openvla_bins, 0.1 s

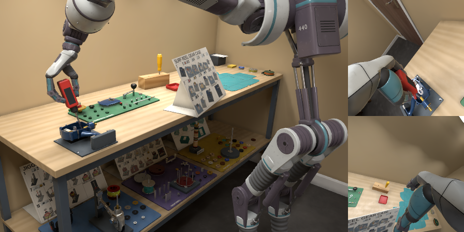R 165 -631 1653, -3 93 37, -43 -35 83, 119, tips 21 -14 152, 30 130 154, 6 130 155. L -406 -79 1255, 27 90 34, 79 -41 45, 36, tips 21 -29 153, 29 -85 154, 6 -86 154. Base. Camera 584, 3 -93 -37

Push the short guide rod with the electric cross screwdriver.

128 128 128 128 128 128 255 128 128 128 128 128 128 128 128 128 132 129 124 132 126 134 45 128 128 128 128 128 128 128 128 128 128 128 128
